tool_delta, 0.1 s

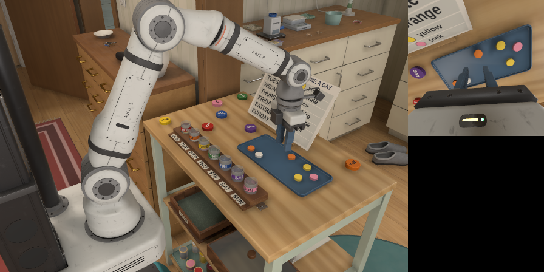R 222 566 829, -1 100 0, 32 0 -95, 34. Base. Camera 627, -1 54 84, 100 2 0

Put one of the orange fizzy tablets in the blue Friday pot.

R524507513499501492500 B500500500
